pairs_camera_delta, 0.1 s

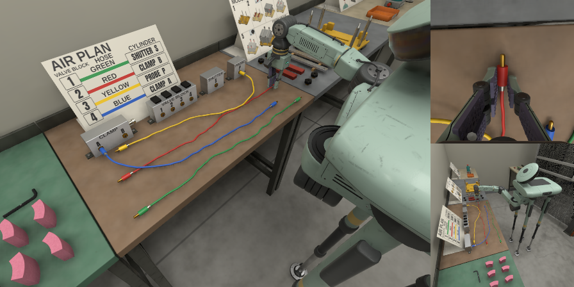R 265 -269 1031, 3 67 74, 65 55 -52, 13. Base. Camera 608, -2 -67 -74

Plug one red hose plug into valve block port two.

position x=+0 y=-5 z=-6 grip=-13 | base forward=+0 left=+0 turn_left=+0.0
